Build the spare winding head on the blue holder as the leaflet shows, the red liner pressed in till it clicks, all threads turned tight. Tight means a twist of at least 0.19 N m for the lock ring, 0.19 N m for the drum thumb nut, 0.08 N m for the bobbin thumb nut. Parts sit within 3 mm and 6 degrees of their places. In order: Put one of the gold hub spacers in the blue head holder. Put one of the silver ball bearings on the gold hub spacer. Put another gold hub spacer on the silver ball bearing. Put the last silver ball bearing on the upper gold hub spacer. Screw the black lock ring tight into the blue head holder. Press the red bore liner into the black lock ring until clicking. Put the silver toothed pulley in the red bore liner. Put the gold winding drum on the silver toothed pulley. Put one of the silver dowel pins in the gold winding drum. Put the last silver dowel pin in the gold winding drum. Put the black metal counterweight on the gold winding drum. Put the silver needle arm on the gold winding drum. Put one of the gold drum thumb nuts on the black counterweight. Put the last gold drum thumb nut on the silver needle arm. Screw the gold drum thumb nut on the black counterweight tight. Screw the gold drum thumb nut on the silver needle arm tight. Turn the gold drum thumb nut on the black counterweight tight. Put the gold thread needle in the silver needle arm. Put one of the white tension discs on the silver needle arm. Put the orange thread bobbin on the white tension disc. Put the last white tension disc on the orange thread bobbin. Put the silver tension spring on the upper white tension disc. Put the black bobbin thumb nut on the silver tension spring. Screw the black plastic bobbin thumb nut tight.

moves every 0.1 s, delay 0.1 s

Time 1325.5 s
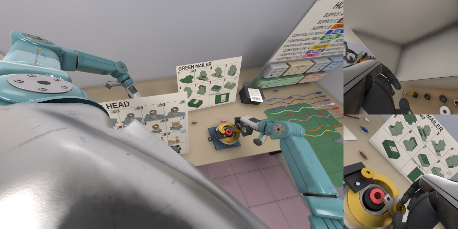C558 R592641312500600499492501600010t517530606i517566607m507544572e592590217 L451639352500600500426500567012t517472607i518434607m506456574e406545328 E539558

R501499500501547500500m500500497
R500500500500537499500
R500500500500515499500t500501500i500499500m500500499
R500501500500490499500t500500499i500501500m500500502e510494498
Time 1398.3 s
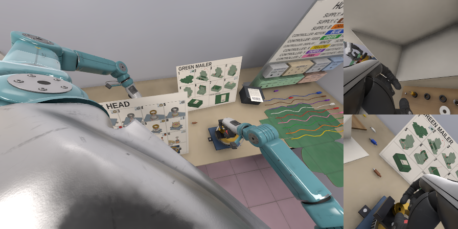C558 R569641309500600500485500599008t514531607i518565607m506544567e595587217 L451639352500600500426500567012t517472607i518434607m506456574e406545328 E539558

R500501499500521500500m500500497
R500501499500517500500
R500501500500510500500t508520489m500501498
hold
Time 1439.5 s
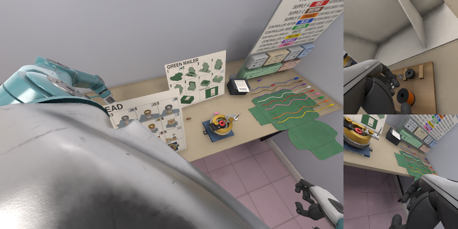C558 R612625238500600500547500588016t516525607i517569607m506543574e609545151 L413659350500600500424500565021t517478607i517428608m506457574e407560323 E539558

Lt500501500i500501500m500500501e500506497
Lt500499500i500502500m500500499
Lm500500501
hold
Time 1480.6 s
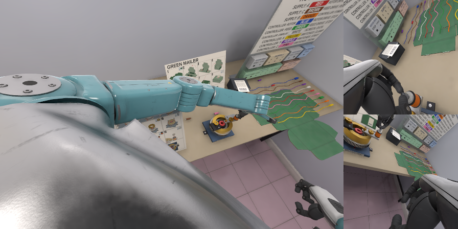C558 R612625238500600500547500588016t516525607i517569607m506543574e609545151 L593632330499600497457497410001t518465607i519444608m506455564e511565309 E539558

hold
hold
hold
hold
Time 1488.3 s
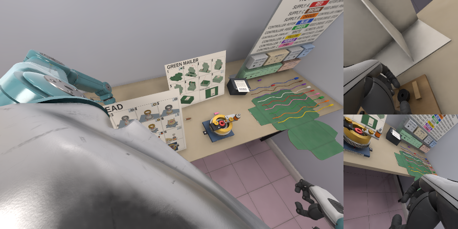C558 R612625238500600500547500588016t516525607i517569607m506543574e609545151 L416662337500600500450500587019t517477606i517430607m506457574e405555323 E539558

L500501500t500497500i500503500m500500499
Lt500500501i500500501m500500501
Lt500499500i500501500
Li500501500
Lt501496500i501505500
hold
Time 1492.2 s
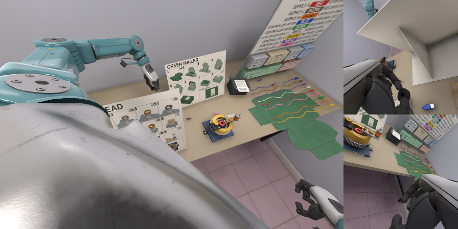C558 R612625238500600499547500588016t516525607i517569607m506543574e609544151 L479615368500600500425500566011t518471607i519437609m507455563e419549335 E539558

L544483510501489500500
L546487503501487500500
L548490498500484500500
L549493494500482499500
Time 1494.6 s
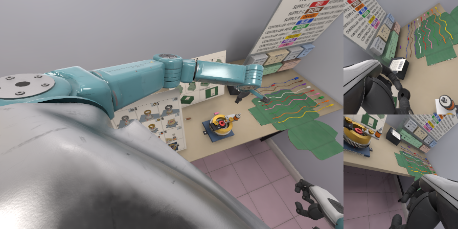C558 R612625238500600499547500588016t516525607i517569607m506543574e609545151 L589615338500600499441500419011t518471607i519437609m507455563e501560324 E539558

L513519474501483500500e527506471
L508513482500489500500
L505508490500494500500
L502504496500497500500
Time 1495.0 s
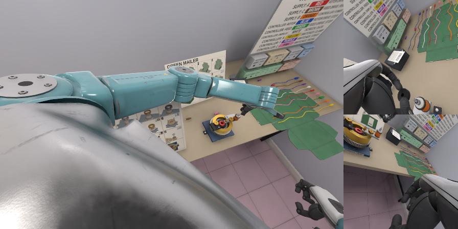C558 R612625238500600500547500588016t516525607i517569607m506543574e609545151 L593621330500600500457500410011t518471607i519437609m507455563e509561314 E539558

hold
hold
L500501500
L500503501
L500506501
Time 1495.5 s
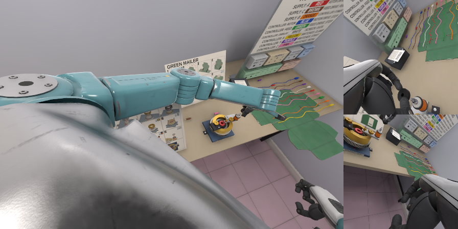C558 R612625238500600500547500588016t516525607i517569607m506543574e609545151 L593621330500600500457500409011t518471607i519437609m507455563e509562313 E539558

L500508501
L499508500
L499508500
L500508500
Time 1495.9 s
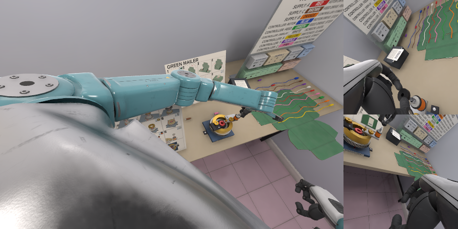C558 R612625238500600500547500588016t516525607i517569607m506543574e609545151 L593624330500600500457500410011t518471607i519437609m507455563e509563312 E539558

L500507500
L500505500
L500503500
L500502500
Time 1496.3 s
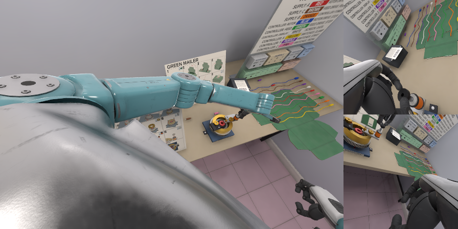C558 R612625238500600500547500588016t516525607i517569607m506543574e609545151 L593627330500600500457500409010t518471607i519437609m507455563e510564311 E539558

hold
hold
L500501499e502496501
Le504489503
Le505484504
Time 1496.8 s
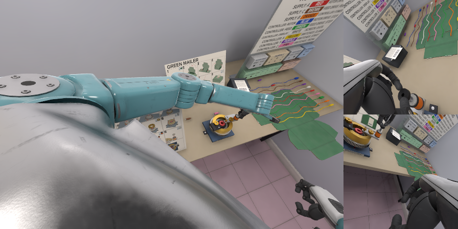C558 R612625238500600500547500588016t516525607i517569607m506543574e609545151 L593627330500600500457500410010t518471607i519437609m507455563e510562312 E539558

Le506483504
Le506483503
Lt501492496m500500499e507483501
Le507483499
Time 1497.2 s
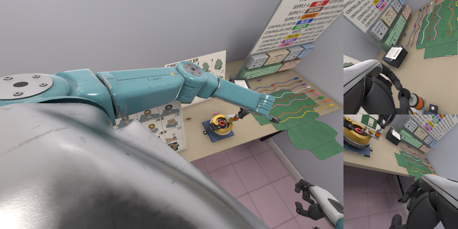C558 R612625238500600500547500588016t516525607i517569607m506543574e609545151 L593627330500600500457500410010t518471607i519437609m507455563e513555313 E539558

Le507483498
hold
hold
hold
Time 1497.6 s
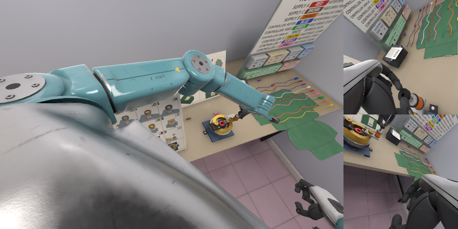C558 R612625238500600500547500588016t516525607i517569607m506543574e609545151 L593627330500600500457500410010t518471607i519437609m507455562e514550313 E539558

L500502500500509501500
L500502500500520501500e486506516
L501502499500532501500e477513523
L501502500500541500500
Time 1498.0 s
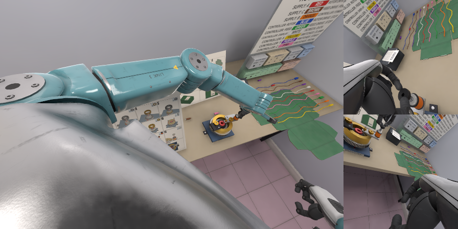C558 R612625238500600500547500588016t516525607i517569607m506543574e609545151 L593627330499600500441500419010t519471607i519437609m507455562e509552319 E539558

L501502500500544500500
L500502499500542500500
L501502499500536499500
L501502499500528499500t501493497i501509495
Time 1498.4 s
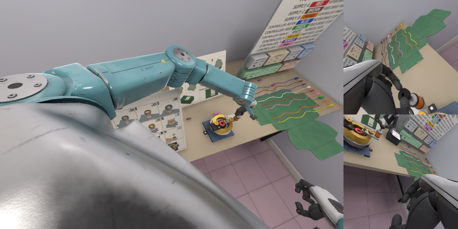C558 R612625238500600500547500588016t516525607i517569607m506543574e609545151 L593627330499600501406499466010t519471607i519437608m507455562e503553325 E539558

L500502499500508500500t500497499i500504498
L499502499500487501500t500501500i500499500
L499502498500469501500e504503495
L499502498500457500500t500503500i500498500
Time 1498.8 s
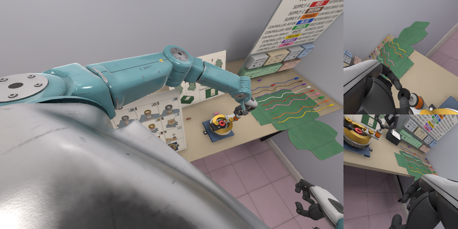C558 R612625238500600500547500588016t516525607i517569607m506543574e609545151 L593627330499600500405499468011t518471607i519436608m507455562e503553324 E539558

L500500500501449499500t500503500i500498500
L500499501502446499500t500505500i500496500m500500501e523519466
L499499501501451500500t500502500i499495500m500501505
L498500500501461500500t499501500i498497500m500501506
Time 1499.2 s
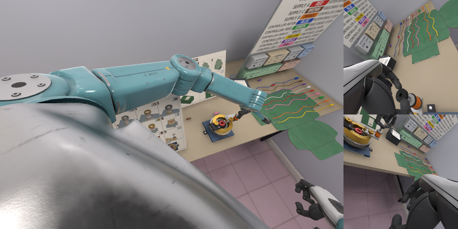C558 R612625238500600500547500588016t516525607i517569607m506543574e609545151 L593628329500600499450499414017t518475607i519432608m507455563e511559312 E539558

L499499500502476500500i498499499m500500506
L499499500501489500500m500500506
L500499501m500501505
Li500501500m500501504
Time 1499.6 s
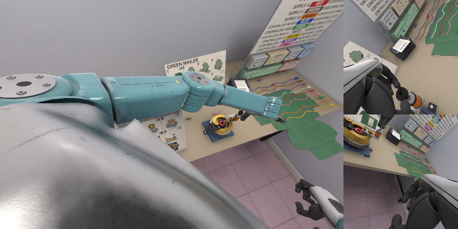C558 R612625238500600500547500588016t516525607i517569607m506543574e609545151 L593628329500600499477499403018t517475607i517430608m507456571e516559305 E539558

hold
hold
L500500501m500500501
L500500501501501501500t500497500i500503500
Lt500495500i500505500
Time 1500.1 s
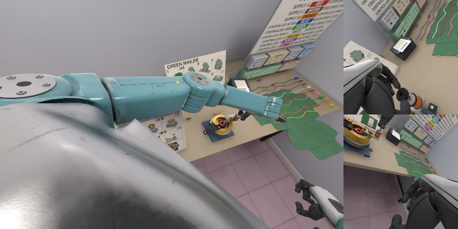C558 R612625238500600500547500588016t516525607i517569607m506543574e609545151 L593628329500600500477500403017t517475607i517431608m507457574e516559305 E539558

L500500500500500500500
Li500505500
Lt500498500i500500499
Lt500501500i500501500
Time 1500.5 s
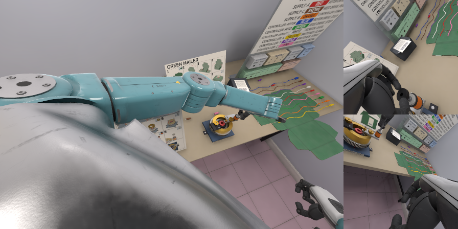C558 R612625238500600500547500588016t516525607i517569607m506543574e609545151 L593628330499600500477500403010t517471607i517436608m507457574e516559305 E539558

Lt500500498i501504498m500500499
Lm500500497
L500501500500503500500t500498499i501505499
L501500499500512500500m500500497
L500500499500524500500t500496499i500505498m500500497
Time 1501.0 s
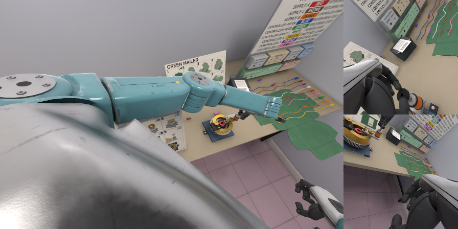C558 R612625238500600500547500588016t516525607i517569607m506543574e609545151 L593628330499600500473500404010t517471606i518436608m507456572e515560307 E539558

L500501500500539500500t501495498i501507497m500500497
L500501500500549500500i501508497m500500497e466505536
L500501500499551500500t501494498m500500497
L500501500499549500500i501509496m500500497
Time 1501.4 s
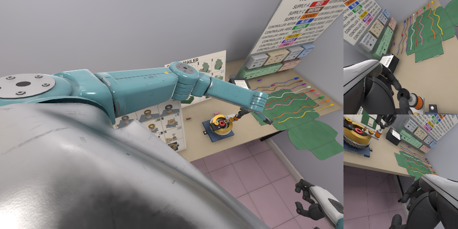C558 R612625238500600500547500588016t516525607i517569607m506543574e609545151 L593628330499600501425500434010t518471606i518436608m507456568e503561321 E539558

L500501500500542500500t500493497i502510496
L500501500500533500500t500494497i502509496
L500501500500511500500t500497499i501504499
L500501499499488500500t500501500i500499500m500500501
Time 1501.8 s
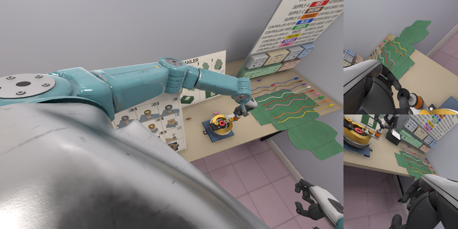C558 R612625238500600500547500588016t516525607i517569607m506543574e609545151 L593628330500600501402500482009t518471606i518436608m507456566e500560324 E539558

L499502499499467500500
L499502499500454500500t500503500i499498500
L499500500501447500500t500503500i499497500
L500500501501445500500t500501500i500501499m500500506
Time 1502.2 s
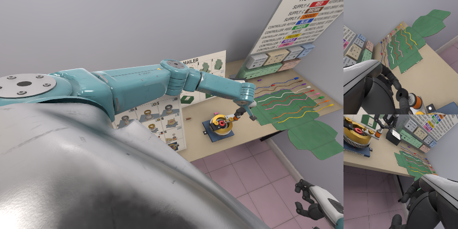C558 R612625238500600500547500588016t516525607i517569607m506543574e609545151 L593628329499600500422499438012t517472606i517434608m507456566e504562319 E539558

L500500500501451500500t500495500i500501499m500500508
L500499500501463500500t500495500i500501500
L499499500501485500500
L499500501501509500500t500501500i500501500
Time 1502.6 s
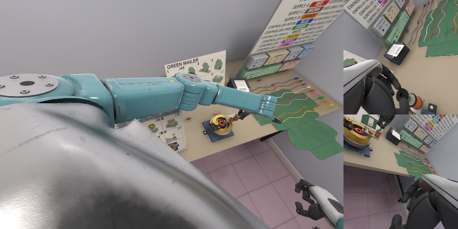C558 R612625238500600500547500588016t516525607i517569607m506543574e608545151 L593628329499600499471499404010t517470607i517434608m507457574e514562307 E539558

L499501502501531500500t501499498i501504498m500500499e477501532
L500501502500546500500t500495497i501508496m500500497
L500500501500551500500i501507497
L500500500500550500500t500493498m500500497e477492527
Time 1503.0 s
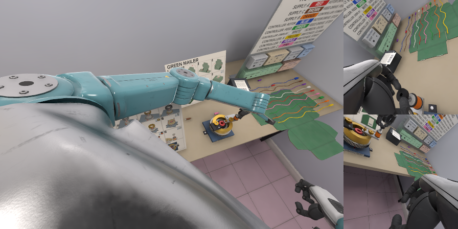C558 R612625238500600500547500588016t516525607i517569607m506543574e609545151 L593628330499600501430500429010t518471606i518435607m507456572e503562320 E539558

L500500500500545500500i501507498m500500497
L500500501499537500500t500492497i501508497m500500497
L500500501499526499500m500500497
hold
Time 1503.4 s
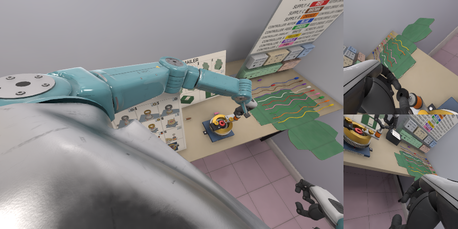C558 R612625238500600500547500588016t516525607i517569607m506543574e609545151 L593628330500600501402500481010t518470606i518435607m507456569e500560324 E539558

L500500501500503500500t500492496m500500497
hold
L500500500500500500500
Lm500500497
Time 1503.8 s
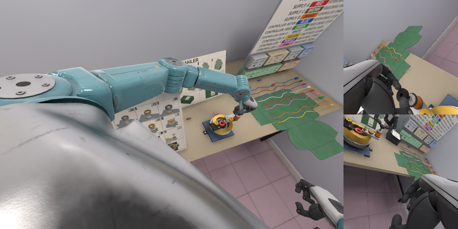C558 R612625238500600500547500588016t516525607i517569607m506543574e609545151 L593628330500600501401500487010t518470606i518435607m507456566e500560325 E539558

L500500500500499500500t500493497i501507497m500500498
L500500500500490500500t500497499i500503499m500500499e501495501
L500500500500478500500t500501500i500499500m500500502
L499501500500464500500e505508492
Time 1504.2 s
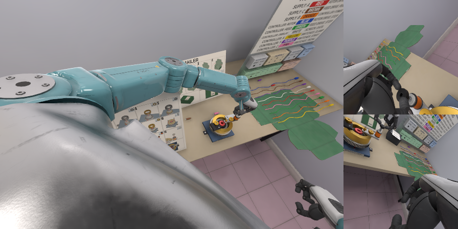C558 R612625238500600500547500588016t516525607i517569607m506543574e609545151 L593628330500600501403500477010t518470606i518435608m507456564e500559325 E539558

L499501500500452500500t500503500i500498500
L500500500500446500500t500503500i500497500
L501499499500445500500t500498500i500500501m499500509
L500499498501454500500t500495500i499500500
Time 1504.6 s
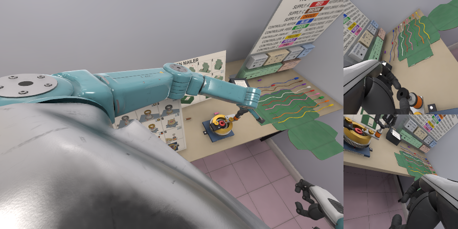C558 R612625238500600499547500588016t516525607i517569607m506543574e609545151 L593628330500600500439500421014t518473606i518433607m507456566e508563314 E539558

L500500498501467500500t500495500
L500500500501491500500t500499500i500501500
L500501500500515500500t501500499i501503499m500500499
L499501501500535501500t501497498i501506498m501500497
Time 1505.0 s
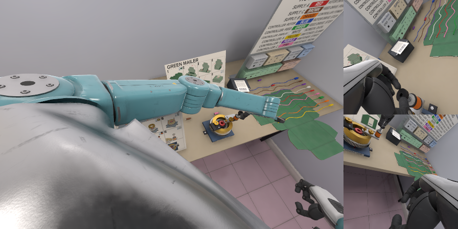C558 R612625238500600500547500588016t516525607i517569607m506543574e608545151 L593628330500600501467501406010t517470607i517433608m506457574e512563309 E539558

L499501501500548501500t500493497i501508497
L500500501500552500500i501507497m500500497
L500501501499551500500t500492497i501508497m500500497
L500501501499544500500m500500497
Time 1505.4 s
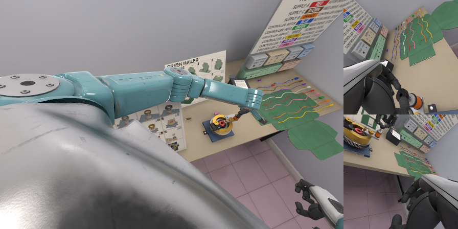C558 R612625238500600500547500588016t516525607i517569607m506543574e609545151 L593628330499600501416500445009t518470606i518435607m506457571e501564322 E539558

L500500501500535499500m500500497
L500500501500516499500t500496499i501504499m500500499
L500501501500493500500t499500500i500499500m500500502
L499501500500472500500t500501500
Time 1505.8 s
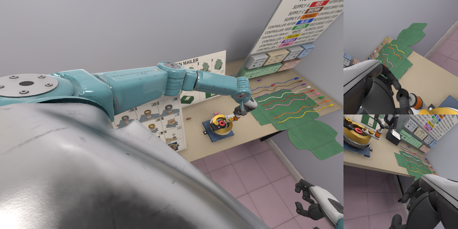C558 R612625238500600500547500588016t516525607i517569607m506543574e609545151 L593628330500600501402500479009t518470607i518435607m506457568e499563323 E539558

L499501499500456500500t500502500i500497500
L500501499500447499500t500504501i499497500
L501500499500444499500t500502500i500499500m500500503
L500499499500451500500t500495499m500500504
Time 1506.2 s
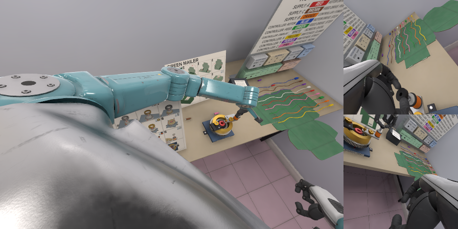C558 R612625238500600499547500588016t516525607i517569607m506543574e609545151 L593628330500600500434500424013t518473607i517432607m506457570e507566314 E539558

L500499499501462500500t500494499
L500500499501483500500
L500500499501508500500t500501500i500501500
L500500501500530501500t500499499i500503499m500500499e478503530
